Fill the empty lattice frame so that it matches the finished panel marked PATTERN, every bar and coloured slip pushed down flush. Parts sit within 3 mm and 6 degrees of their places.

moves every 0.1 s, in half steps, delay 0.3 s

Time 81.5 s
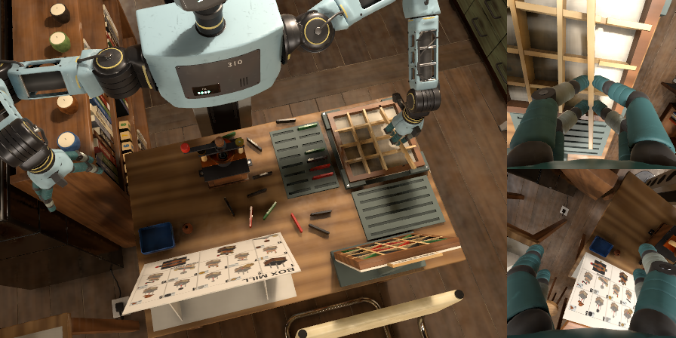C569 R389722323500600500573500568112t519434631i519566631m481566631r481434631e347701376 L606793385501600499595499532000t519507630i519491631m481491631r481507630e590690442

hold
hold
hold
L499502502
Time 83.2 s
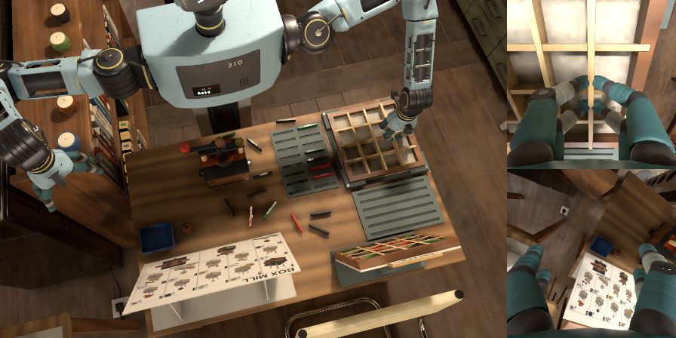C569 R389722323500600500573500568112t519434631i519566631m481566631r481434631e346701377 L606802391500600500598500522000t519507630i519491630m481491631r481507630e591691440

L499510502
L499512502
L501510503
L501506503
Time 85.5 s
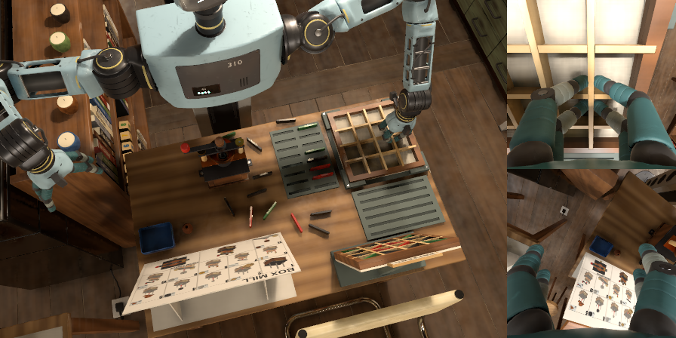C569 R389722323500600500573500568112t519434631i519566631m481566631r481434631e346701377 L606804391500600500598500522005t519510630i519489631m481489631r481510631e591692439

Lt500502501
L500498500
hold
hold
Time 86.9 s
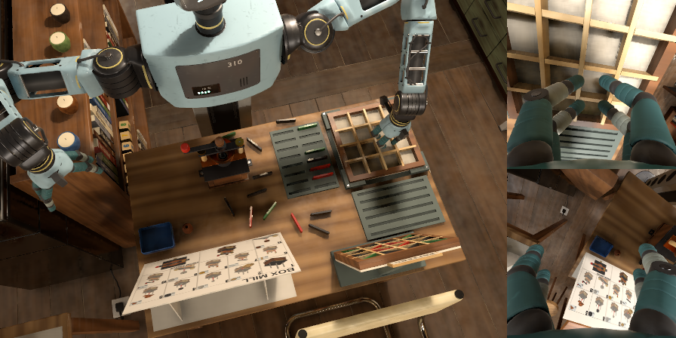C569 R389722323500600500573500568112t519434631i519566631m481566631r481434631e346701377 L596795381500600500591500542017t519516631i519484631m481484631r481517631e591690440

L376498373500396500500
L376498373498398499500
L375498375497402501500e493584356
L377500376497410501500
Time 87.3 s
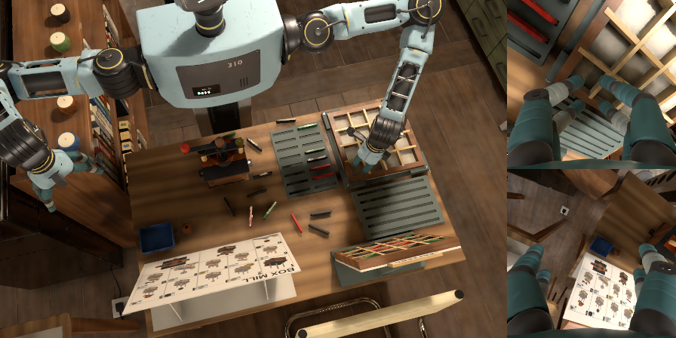C569 R389722323500600500573500568112t519434631i519566631m481566631r481434631e346701377 L576794360500600501558499582017t519516631i519484631m481484631r481517631e597702427

L381504381497420501500
L402520404498440499500
L429534432497460501500
L459532463497478501500
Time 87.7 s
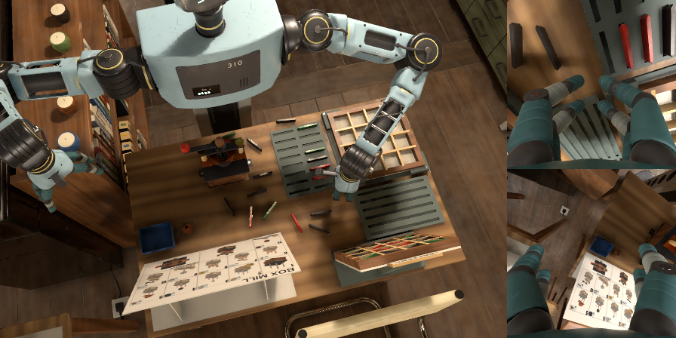C569 R389722323500600500573500568112t519434631i519566631m481566631r481434631e347701376 L556794339500600501508499600017t519516631i519483631m481484631r481517631e597716404

L483524485
hold
hold
hold
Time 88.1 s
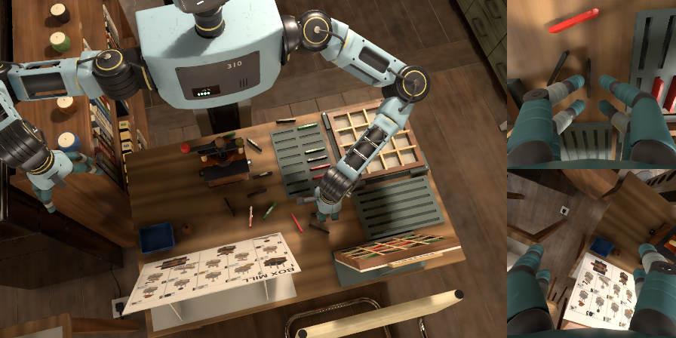C569 R388722322500600500573500568112t519434631i519566631m481566631r481434631e347701377 L545798328500600500485500599017t519516631i519483631m481484631r481517631e590725387

L502500501500500500500
hold
hold
L500512500
L500526500
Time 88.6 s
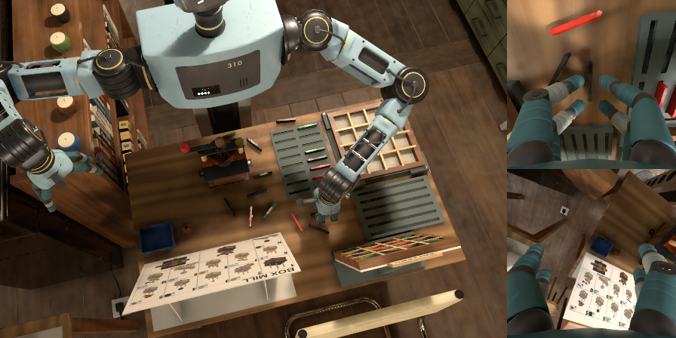C569 R389722323500600500573500568112t519434631i519566631m481566631r481434631e346701377 L545800327500600500484500599017t519516631i519483631m481484631r481517631e590726386

L500534500
L500534500
L501528503
L501520503
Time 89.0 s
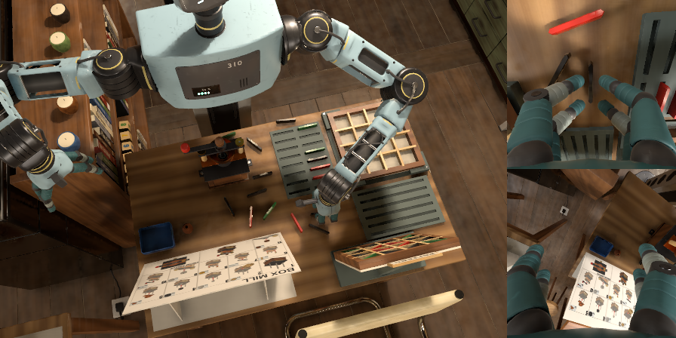C569 R389722323500600500573500568112t519434631i519566631m481566631r481434631e346701377 L545801327500600500484500599017t519516631i519483631m481484631r481517631e589727386

L501512503
hold
hold
Lt500495500i500504500m500505500r500496500
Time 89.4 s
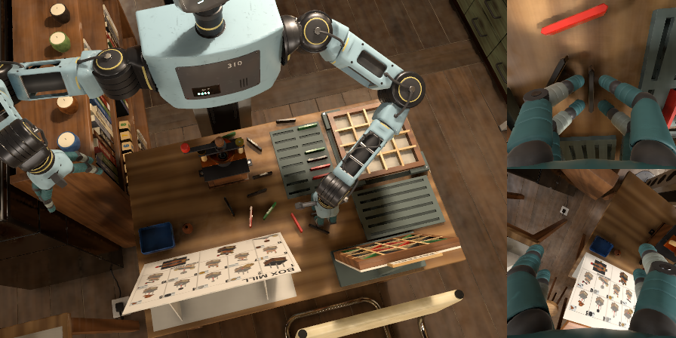C569 R389722323500600500573500568112t519434631i519566631m481566631r481434631e346701377 L545806327500600500484500599017t519516631i519483631m481484631r481517631e588729386

hold
Lt500495500i500504500m500505500
Lt500495500i500504500m500505500r500496500
Lt500495500i500504500m500505500
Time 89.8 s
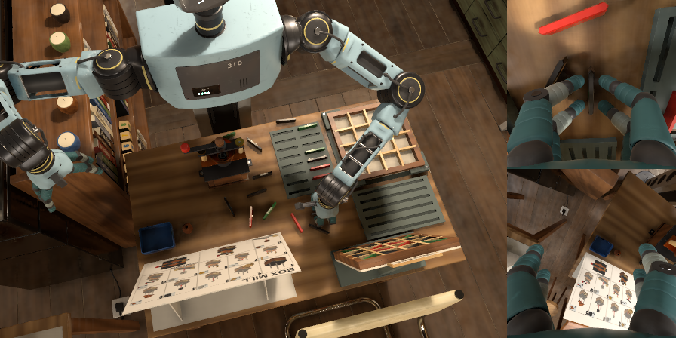C569 R389722323500600500573500568112t519434631i519566631m481566631r481434631e346701377 L545807327500600500484500599016t519516631i519484631m481484631r481516631e588729386

Lt500495500i500504500m500505500r500496500
Lt500501500i500499500m500501500r500496501
Lt500488494i500517492m500517491r500484493
Lt500477486i500533478m500533477r500468479
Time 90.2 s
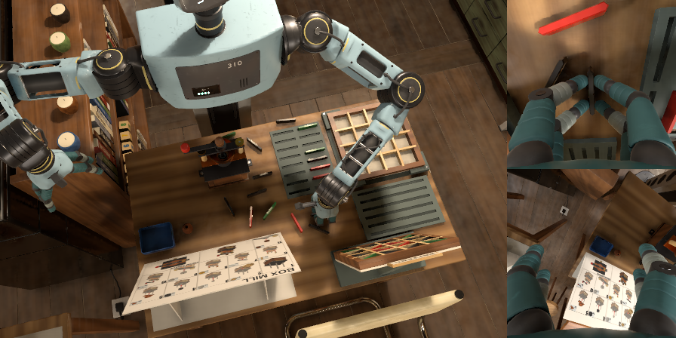C569 R389722323500600500573500568112t519434631i519566631m481566631r481434631e346701377 L545807327500600500484500599005t519509631i519488631m481490631r481512631e588729386

Lt500470479i500543465m500543463r500459465
Lm500541464
Li500541466r500461467
hold
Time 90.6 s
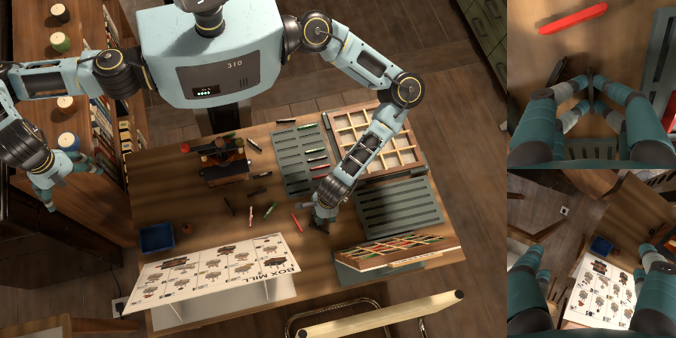C569 R389722323500600500573500568112t519434631i519566631m481566631r481434631e346701377 L545807327500600500484500599001t519507630i519490630m481492631r481509630e588729386

hold
L501484503
L502466504500502500500
L508440514499506502500
L517424529499514502500
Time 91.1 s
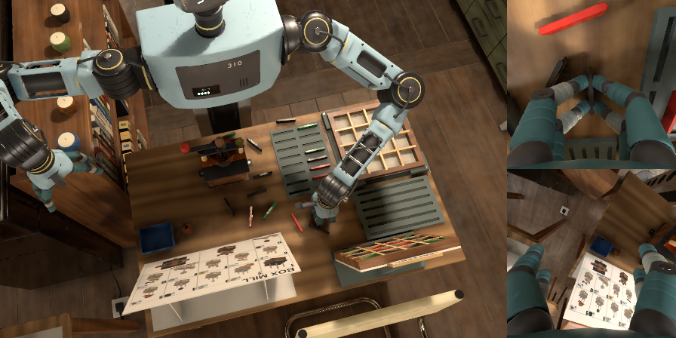C569 R389722323500600500573500568112t519434631i519566631m481566631r481434631e346701377 L545807327500600500484500599000t519506630i519490630m481492631r481508630e588729386

L536426560501526503500
L552440591500538504500
L566462617501550506500
L574480631500558507500
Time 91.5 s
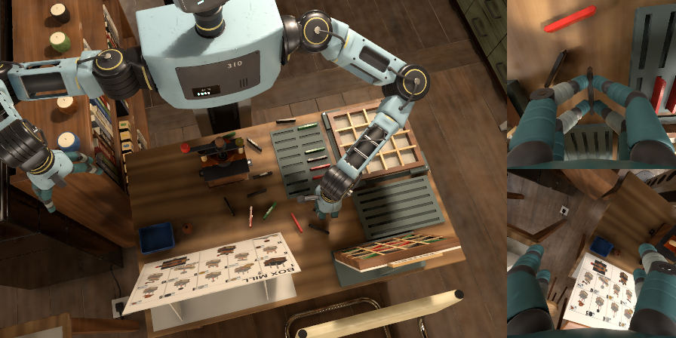C569 R389722322500600500573500568112t519434631i519566631m481566631r481434631e347701377 L546797329499600499489501599000t519506630i519490630m481492631r481508630e591725388

L578492640502564508500
L579496641502564508500t500473482
L578502640503560507500
L573508633503554507500
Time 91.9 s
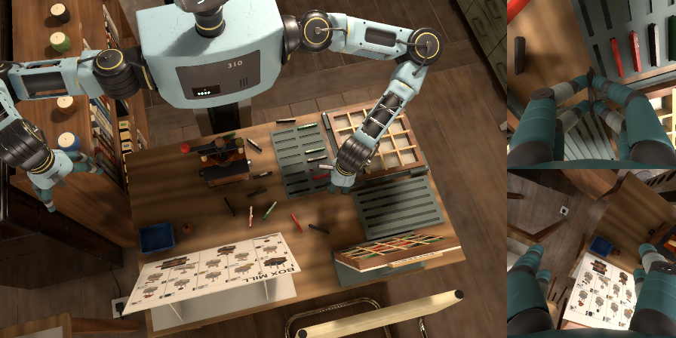C569 R389722323500600500573500568112t519434631i519566631m481566631r481434631e347701377 L558791350495600499521502598000t519506630i519490630m481492631r481508630e598711413

L559520605502540504500
L542532576503526502500
L523532543e495494520
L512522519e500504504
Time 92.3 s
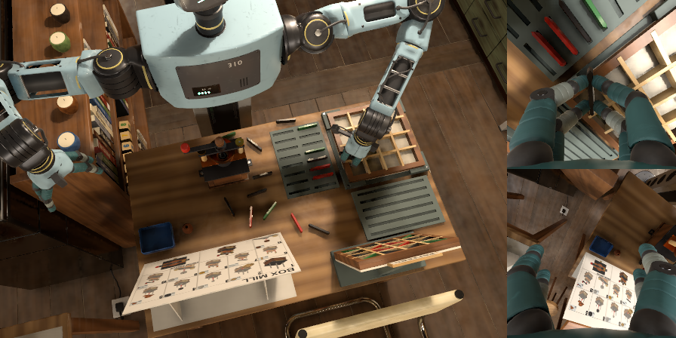C569 R389722323500600500573500568112t519434631i519566631m481566631r481434631e347701376 L569792370492600502548502588000t519506630i519490630m481492631r481508630e596700429

L503512507
L501504503
L501500503500500500500
hold
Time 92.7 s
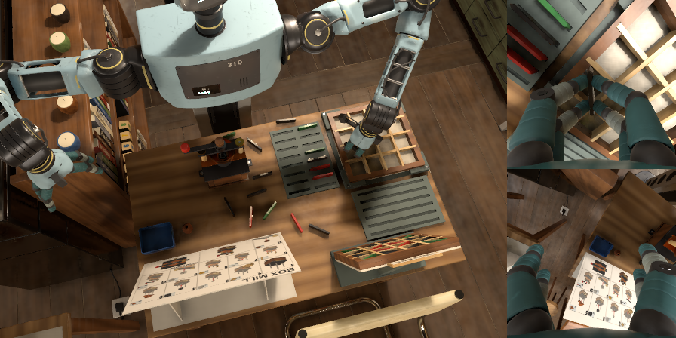C569 R389722323500600500573500568112t519434631i519566631m481566631r481434631e346701377 L573797377492600504555502584000t519506630i519490630m481492631r481508630e594696434

hold
L499500502
L500502500
L500506500500502500500
L500510500
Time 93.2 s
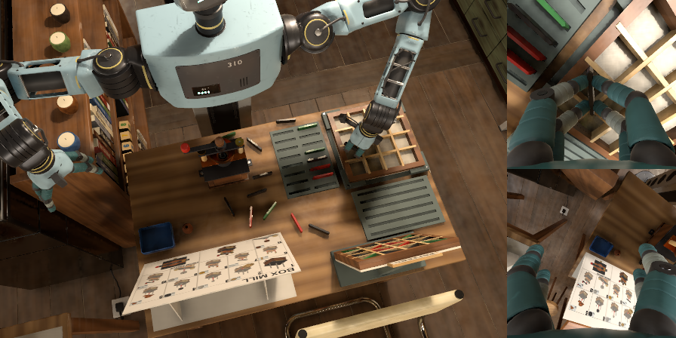C569 R389722323500600500573500568112t519434631i519566631m481566631r481434631e346700377 L573797377492600504555501584000t519506630i519490630m481492631r481508630e594696434

L500514500
L500512500
L504508498
L504504498498500496500m500541464r500461466
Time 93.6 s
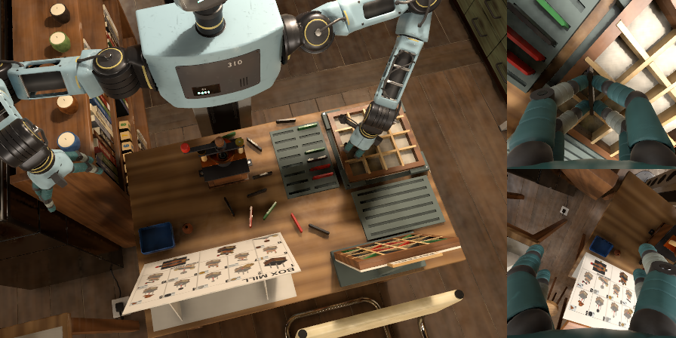C569 R389722323500600500573500568112t519434631i519566631m481566631r481434631e346700377 L573798377492600504555501583000t519506630i519490630m481492631r481508630e595697433

L503504499495500492500
L499504502495500490500
L498506503493500489500
L497508505494500491500
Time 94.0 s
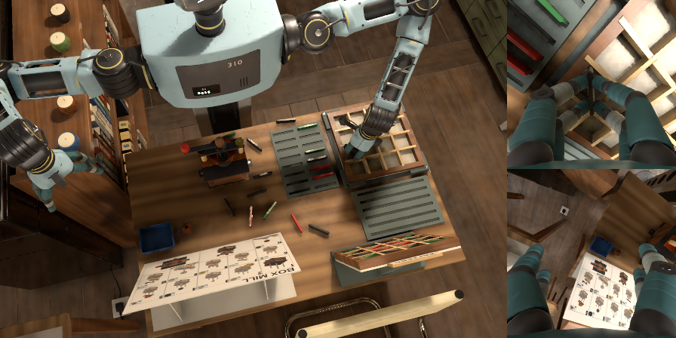C569 R389722323500600500573500568112t519434631i519566631m481566631r481434631e346700377 L573799376493600503556501583000t519506630i519490630m481492631r481508630e595698432

L497508505494500494500
hold
hold
hold
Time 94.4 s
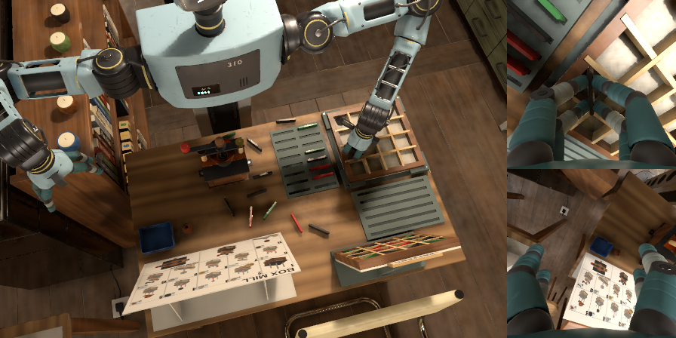C569 R389722323500600500573500568112t519434631i519566631m481566631r481434631e346700377 L573801376499600500556501583000t519506630i519490630m481492631r481508630e595698432

L499500502
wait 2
Lt500486493i500524486m500525485r500477486
Lt500499500i500499500m500501500r500501500
Lt500502500i500498500m500498500r500502500
Lt500504500i500496500m500496500r500504500
Lt500507500i500494500m500493500r500505500
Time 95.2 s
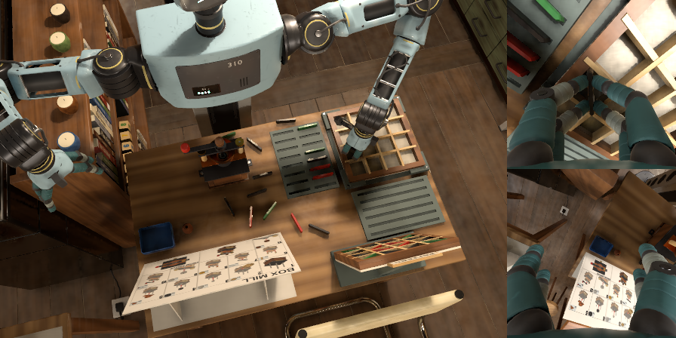C569 R389722323500600500573500568112t519434631i519566631m481566631r481434631e346700377 L573801376499600499556501583000t519507630i519490630m481492631r481508630e595698432

Lt500508500i500492500m500493499r500507500
Lt500509501i500492501m500495500r500507501
Lt500507501i500498501m500496500r500507501
Li500501501r500506501
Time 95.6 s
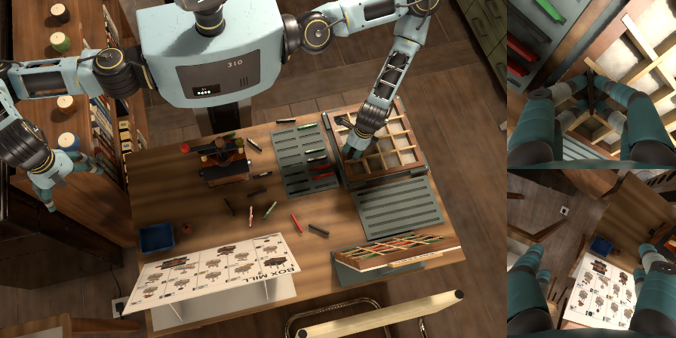C569 R389722323500600500573500568112t519434631i519566631m481566631r481434631e346700377 L573801376499600499556501583010t519512630i519486630m481487631r481513630e595698432

Lm500499500r500505501
Li500503500
Lt499501501r500502501
Lm500501500
Lt499500501r500501501
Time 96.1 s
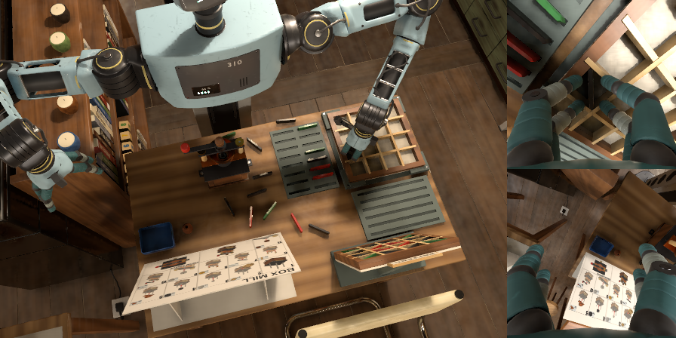C569 R389722323500600500573500568112t519434631i519566631m481566631r481434631e346700377 L573801376499600499556501583020t519519631i519483631m481483631r481520631e595698432

Lt500500501
L503490502t500499501r500500501
L504480505i500499500
L510480514501500498500t500499500r500497500
L514488523t500499499
L512504522r500497499
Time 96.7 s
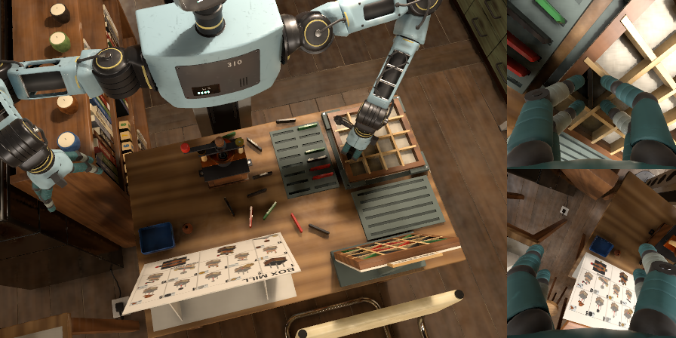C569 R389722323500600500573500568112t519434631i519566631m481566631r481434631e346701377 L573800377499600499556501583018t518518632i519484631m481484631r481520632e595697433

L508518514
L503522507
L501518503
hold
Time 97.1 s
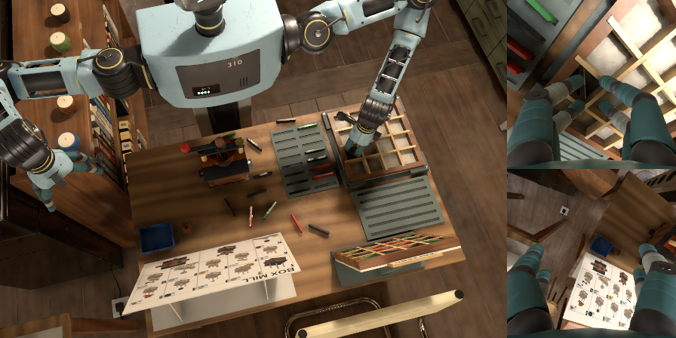C569 R389722323500600500573500568112t519434631i519566631m481566631r481434631e346700377 L575799380500600500556500583018t518517631i519483631m481484631r481517631e594695435

hold
hold
Lm500499501
hold
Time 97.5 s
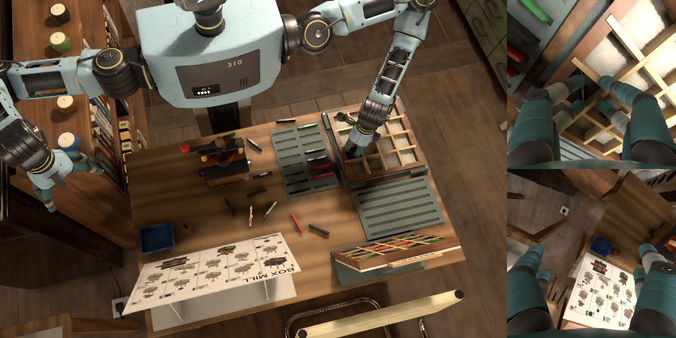C569 R389722323500600500573500568112t519434631i519566631m481566631r481434631e347700377 L575801380500600500556500583017t518517631i519484631m481484631r481517631e594695434

hold
L500488500
L495470490i500499501
L478458456500498500500
L459458418500496500500
L441470383500492500500
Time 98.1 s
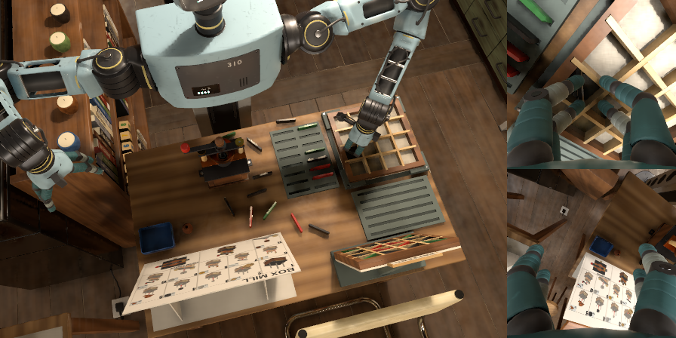C569 R389722323500600500573500568112t519434631i519566631m481566631r481434631e346701377 L575800380500600500556500583018t518517631i519483631m481483631r481517631e594695434

L431484361500490500500
L423492351500488500500
L421496347500488500500
L421496347500488500500e480582344
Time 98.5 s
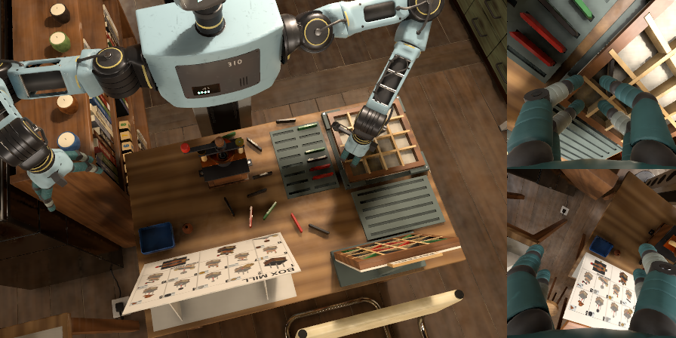C569 R389722323500600500573500568112t519434631i519566631m481566631r481434631e346701377 L568794366500600500553500585018t518517631i519483632m481483631r481517631e596700429

L421498347498488499500e464568343
L421500347498488499500
L423506355498490499500
L437520383
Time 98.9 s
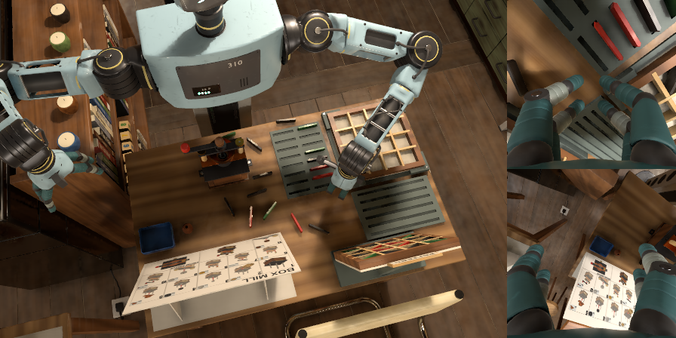C569 R389722323500600500573500568112t519434631i519566631m481566631r481434631e347701377 L555794338500600501547499589018t518517631i519483632m481483631r481517631e595719399

L455534418497496501500
L476534455
L491524480496498500500
hold
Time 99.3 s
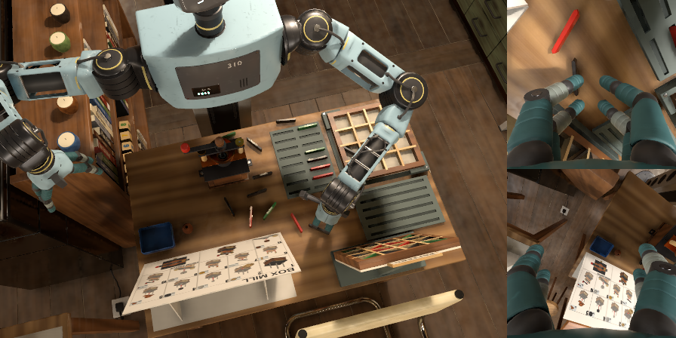C569 R388722322500600500573500568112t519434631i519566631m481566631r481434631e346701377 L544796318500600502543498590018t518517631i519483632m481483631r481517631e588725381

hold
hold
hold
hold
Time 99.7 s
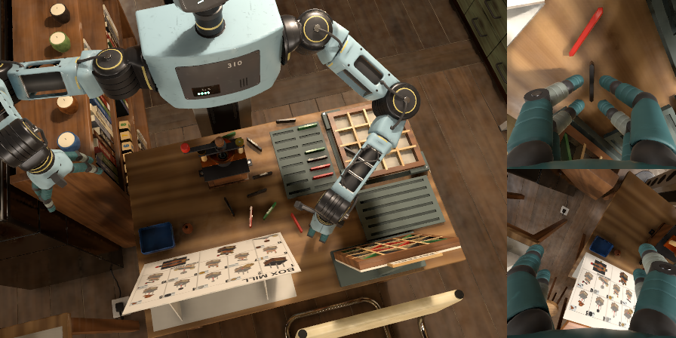C569 R389722323500600500573500568112t519434631i519566631m481566631r481434631e346701377 L542799314500600501542500591018t518517631i519483632m481483631r481517631e584728376

hold
L502500504
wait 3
L501514503
L501526503
L501534503500502500500
